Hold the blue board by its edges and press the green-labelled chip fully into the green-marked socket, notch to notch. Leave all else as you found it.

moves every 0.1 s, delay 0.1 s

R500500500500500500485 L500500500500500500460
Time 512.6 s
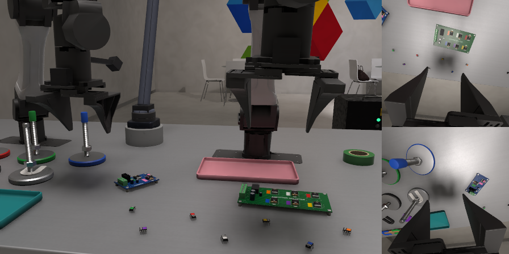C513 R451542412498600503597502477075 L531532368499600501597501475075

R496501494502504499500 L494501501499506501460
R490503484504511497500 L485502502498514503460
R483506472507519494500 L473505503496523505479
R478510464509524493500 L461507503494531507500
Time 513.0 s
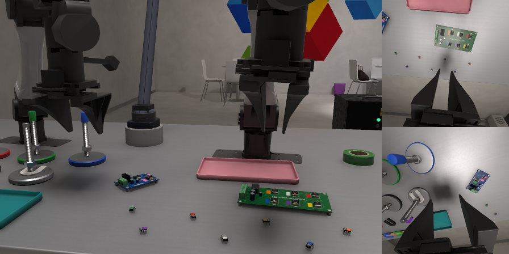C513 R449542409501600506595501469060 L528533368498600501594503465021

R476514463510526492500 L452510504493535508500
R477519464510527492500 L448513505493536509500
R480521468510527492500 L447516507494535508500
R484521473509525492500 L448520508494535508500
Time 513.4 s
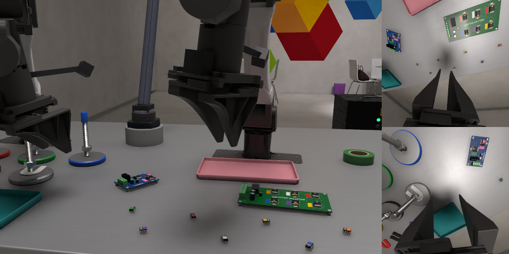C513 R439549395516597516577498436060 L508539369486599497565507424021

R488519480507520493500 L448522508494535508500
R493517486505514495500 L450523508494535509500
R496515493504508497500 L452525507494536509500
L456531507495536508500
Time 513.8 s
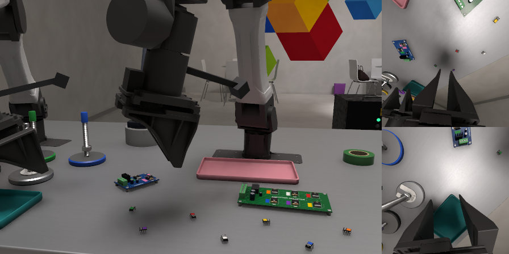C513 R436553389526595517564497423060 L491546371475597497530505405021

R499509501 L463533507496535507500
L472532505496533506500
L480529504497525504500
L487528503499515502500
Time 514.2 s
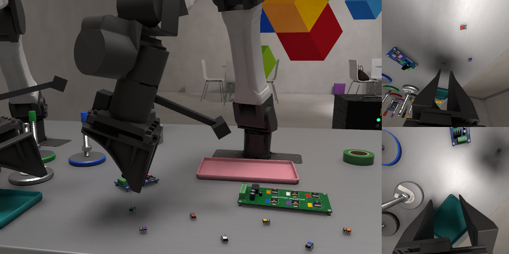C513 R436554389526595517563497423060 L478556372466594503487498401021

L492522503
hold
L497508504
hold
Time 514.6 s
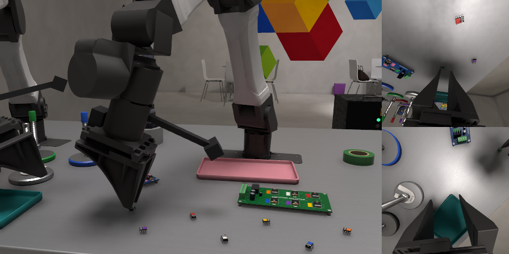C513 R436554389526595518563497422060 L476561372466594504479497402021

hold
L499506503
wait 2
L499504505501502502500
L499503507500502503500
L500502507500501503500
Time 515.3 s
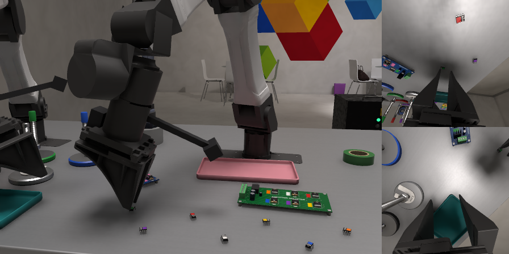C513 R436554389526595518563497422060 L476562372465594505479497402021

L500499503499501503500
hold
hold
hold
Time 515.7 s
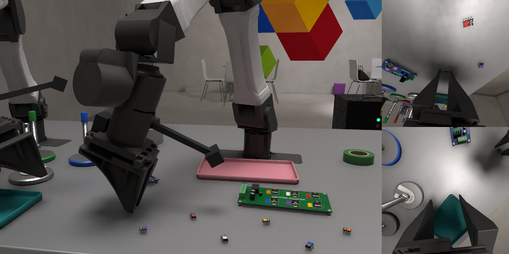C513 R436554389526595518563497422060 L476563374464593506478498403021

hold
hold
L498496500498500502487
hold
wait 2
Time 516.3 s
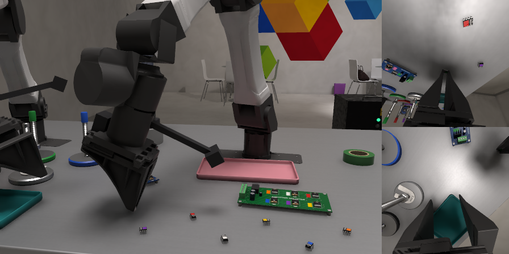C513 R436554389526595518563497422060 L476563374463593505478497403009

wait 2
L498486504499496502500
L498476509499491502500
L498472519500483501500
L498476529500475501500
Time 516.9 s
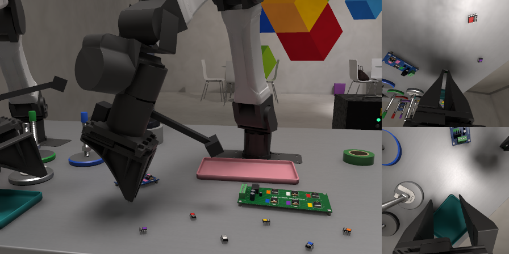C513 R436554389526595518563497422060 L475558376462592502486496401009

L499483538501471500500
L500488542501469500500
L499494542500469501500
L498499541499469501500
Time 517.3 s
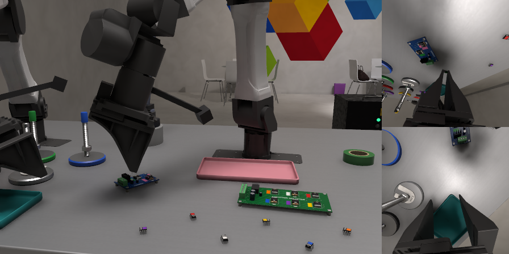C513 R436554389526595518563497422060 L475552390464593489523498403009

L497504535499470501500
L496508528500473501500
L497511519500480501500
L498511513499487501500
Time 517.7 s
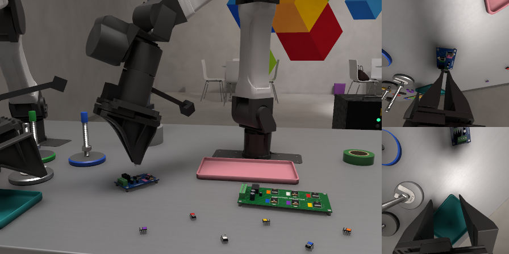C513 R436554389526595518563497422060 L474555402470593477557498418009

L499507507499493501500
hold
hold
hold
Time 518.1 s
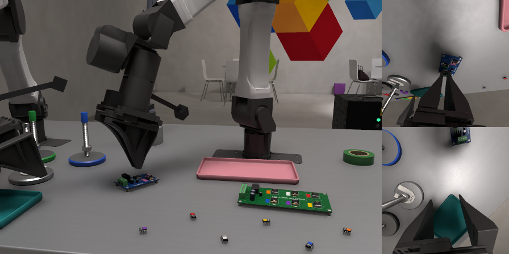C513 R436554389526595518563497422060 L474557404472593475564498423009

hold
L499502501498500502500
L498504501
L498505501498500502500
L498504500
hold
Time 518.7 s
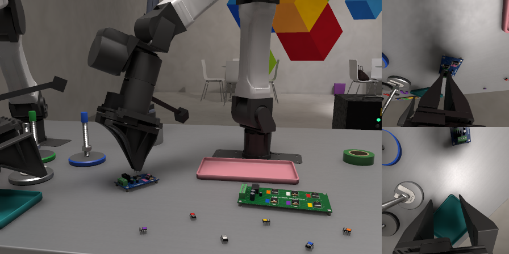C513 R436554389526595518563497422060 L473558404471592474564498423009

hold
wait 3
L500504500500499499500
L501508499500499498500
L502510499501499497500
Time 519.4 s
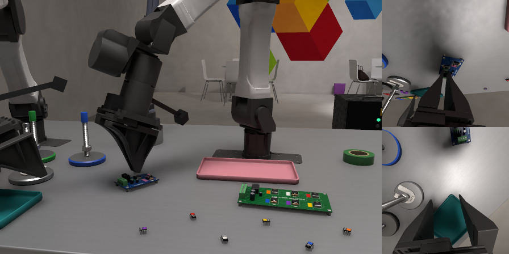C513 R436554389526595518563497422060 L473559404470592473564498423009

L502511500501500497500
L501508501501500498500
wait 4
L500500500500500500500
hold
hold
hold
L500500500500500500509
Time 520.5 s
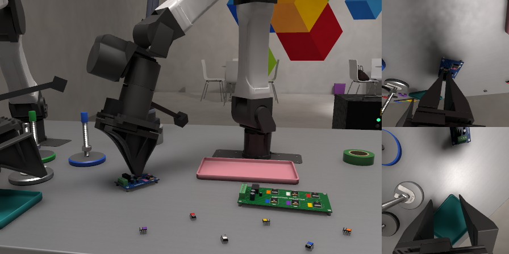C513 R436554389526595518563497422060 L473561404472592474564498423009

hold
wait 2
L499498500
L498491498498500503500
L496485496495501503500
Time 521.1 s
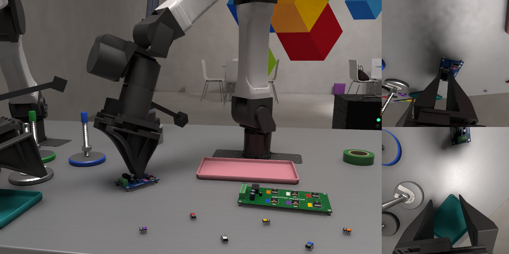C513 R436554389526595518563497422060 L473561404472592474564498423018

L496484498491506497500
R505507502 L497486501486512488500
R517507505 L497486506482517481500
R529508509 L496489509480519477500
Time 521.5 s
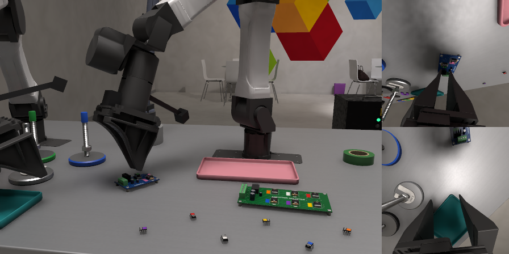C513 R436554389526595518563497423060 L473557404475591467559487420018

R541507514 L498493513480519476500
R547506517 L499494517480518475489
R549506517502500500500 L499494521480518476500
R548508515 L498494520482516479500
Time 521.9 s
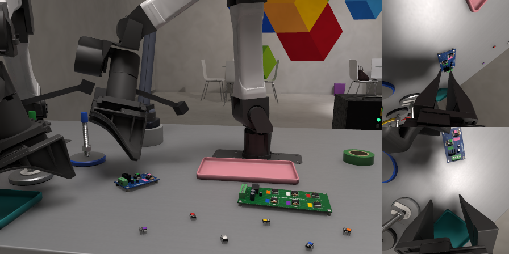C513 R449555392526595518563498422060 L473554409491585448530452417012

R544513512502500500500 L499496516486513484500
R538516508 L499497511491509489500
R528517505501500500500
R518514503 L498499502497502498500
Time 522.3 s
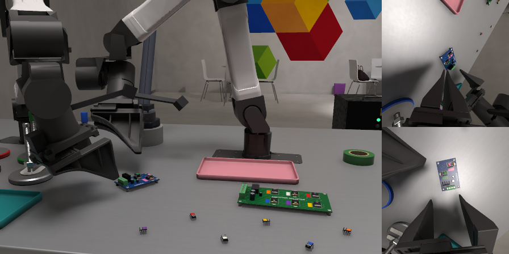C513 R464559397526595520563499422060 L473553415499575434503434425005

R511509501
hold
hold
L498499500499500500500
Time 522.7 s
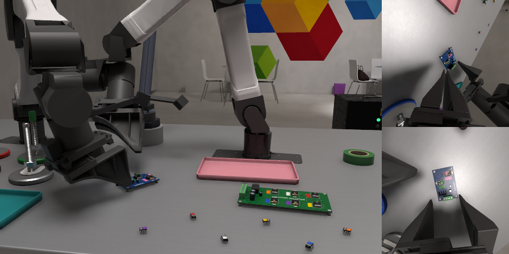C513 R468561398526595520563499422060 L473552416499574433501433426005

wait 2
R505505499502500500504
R507506497504500501500
R508506497
R506506499 L498499499
R505504501502501500500 L500499492
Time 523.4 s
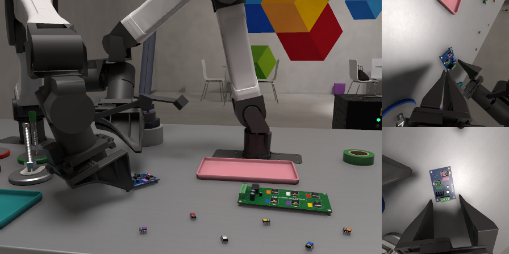C513 R470563397525594522563502423060 L473552416499574433501433426005

R504503501502501500482 L501500483499501501500
L503505475
L505509472498500501500
L504510478
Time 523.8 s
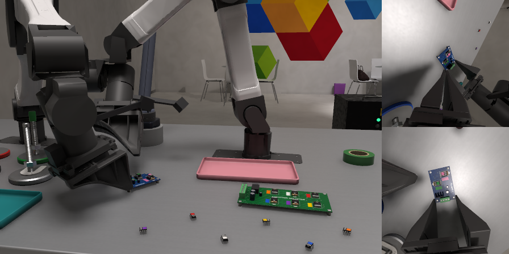C513 R470563397525594522563502422044 L473554411498574433500433426005

L502508486499500501500
R503504501501500500497 L501505492
hold
hold
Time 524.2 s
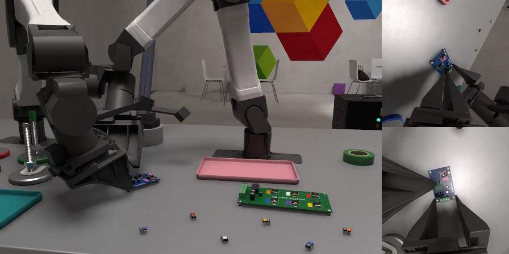C513 R470563397525594522563502422044 L473557405498574432501432426005

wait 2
L503503497499500500500
L503504496498499500500
L503503495497499501500
L503502494
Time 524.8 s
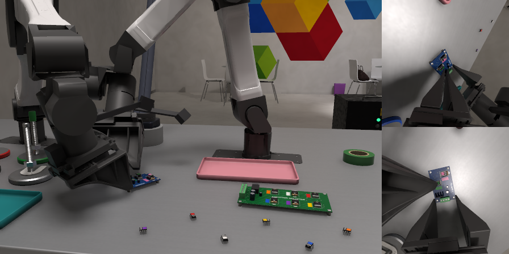C513 R470563397525594522563502422044 L474557405497573432501432427005

hold
L503501497
L501500498
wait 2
L502504498499500498500
L503508498500500496500
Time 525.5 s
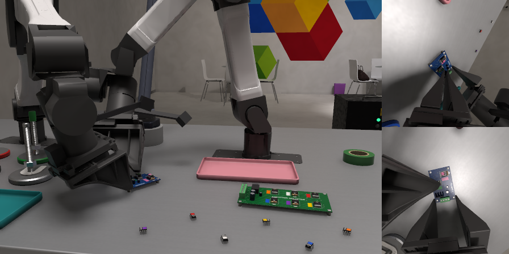C513 R470563397525594522563502422044 L474558404497572431502431428005

L504510499
L504510501501500497500
L504513504503500497500
L506518508506500497500
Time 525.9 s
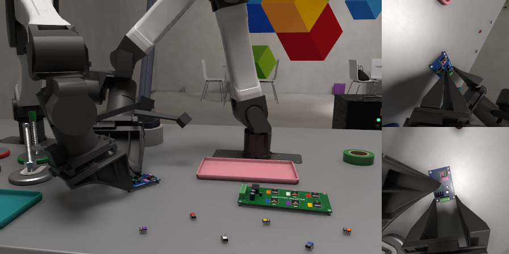C513 R470563397525594522563501422044 L474559404498572431501431428004

L509528514511499496500
L513538521515499495500
L516544526519499494500
L519548529521498493500
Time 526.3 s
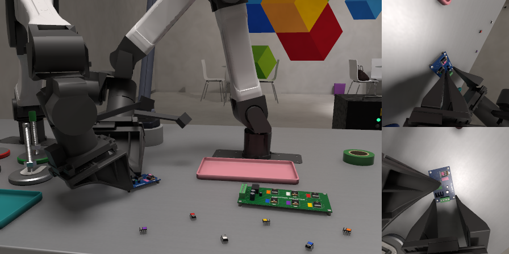C513 R470563397525594522563501422044 L474560405498573432500431427004

L520549529522498493500
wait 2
L514537522516498495500
L510526514510499496500
L506514506505499497500
L503503501501499499500
L497495500500499503500
R503503502502500500520 L492487500500499507500
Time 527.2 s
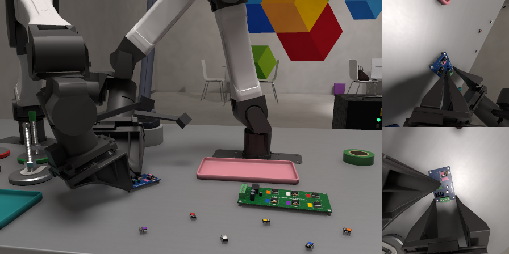C513 R470563396525594522563501422044 L474559404498571430500430429005

L492478508501499507500
L494472517502499504536
L496474531502499502500
R503502502 L497480542502499500500
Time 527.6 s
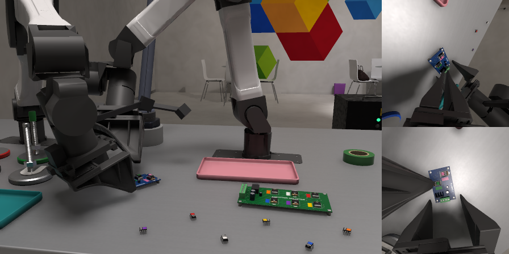C513 R470563397525594522563502422064 L473553407497572431503431428018

R502494502 L500486547502500500500
R502485501501499501500 L502492545502500499500
R503476501501498501500 L503498536
R502473500500498502500 L502500527501499498500
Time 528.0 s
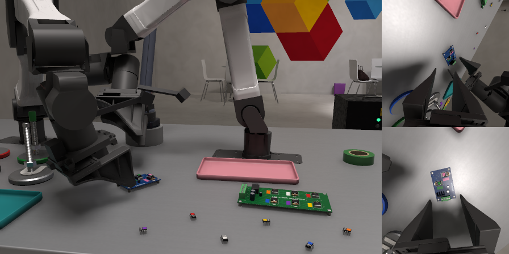C513 R470559397524594523563503423064 L474548423498573432503432427041

R500478500500498502500 L500500516
R500486501501498502500
R500495502 L499501504
hold
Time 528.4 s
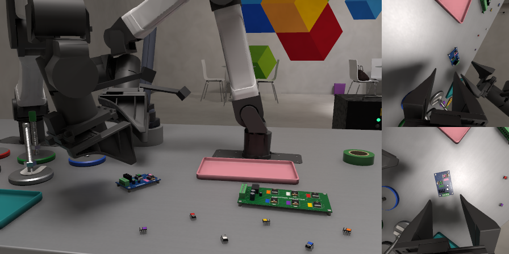C513 R470550397523595523564504423064 L474548428499573432503432427041

hold
L499501503
hold
hold
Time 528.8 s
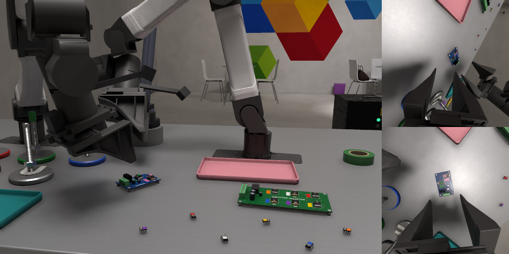C513 R470550397522595524564504423064 L474548428499573432503432427041

hold
hold
hold
hold
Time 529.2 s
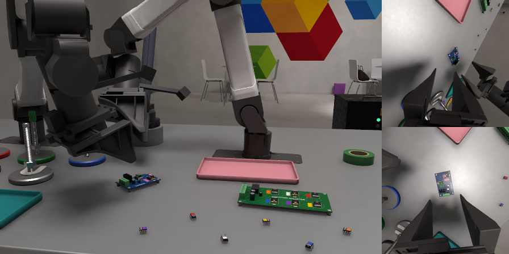C513 R470550397522595524564504423064 L474548428499573432503432427041

done
